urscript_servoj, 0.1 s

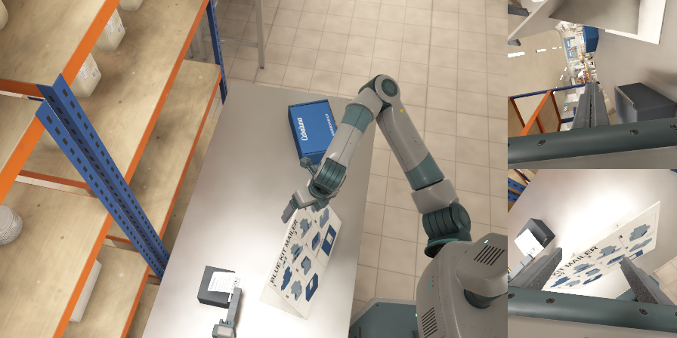R joints 131 55 -106 127 -75 85 -50, 500 -269 322, 26 0 -97, -84 -50 -22, 112. L joints 65 24 -75 64 -26 58 -3, 695 -50 139, -11 -99 -12, 1 12 -99, 0. Torso joints 689. Base. Camera 529 353 1626, 9 -51 -86, -99 -10 -5
servoj([2.2834, 0.9596, -1.8567, 2.2226, -1.3174, 1.4897, -0.8769]) # right
rq_move(33) # right
servoj([1.1373, 0.4255, -1.3137, 1.1210, -0.4585, 1.0113, -0.0554]) # left
rq_move(255) # left
set_torso([0.689])
set_base([0.000, 0.000, 0.0000])

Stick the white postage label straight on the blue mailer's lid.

servoj([1.1357, 0.4248, -1.3120, 1.1185, -0.4568, 1.0144, -0.0580]) # left
set_base([0.000, 0.000, 0.0001])
